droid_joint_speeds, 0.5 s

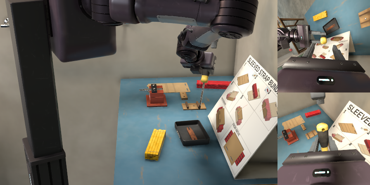R joints 89 49 -118 124 -13 -40 -84, 497 -49 237, 65 41 -64, 59 -80 9, 33. L joints 110 4 -132 57 -49 73 -77, 547 -4 328, -43 -40 -81, 69 44 -58, 62. Torso joints 910. Base. Camera -251 -1103 707, 38 84 -40, 91 -42 -2

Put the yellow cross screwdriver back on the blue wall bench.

[0.00, 0.02, -0.01, 0.01, 0.01, 0.00, -0.02, 0.99, 0.01, 0.00, 0.01, 0.02, -0.01, -0.02, 0.01, 0.44, 0.000, 0.000, 0.000, -0.004]
